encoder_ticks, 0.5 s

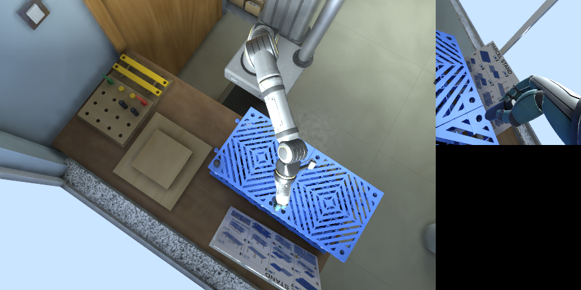R joints -14 36 40 68 -46 45 36, 540 363 327, 10 5 -99, 90 43 11, 17, tips 13 25 104, 18 54 105, 3 55 105. Torso joints 571. Base. Camera 675 217 1264, -18 -13 -98, -56 83 -1
1892,2458,2503,2825,1519,2563,2462,17,13,25,104,18,54,105,3,55,105,571,0,0,2048

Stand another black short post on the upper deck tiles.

1784,2603,2481,2651,1488,2576,2414,2,15,47,96,17,41,100,4,47,102,572,0,0,2048
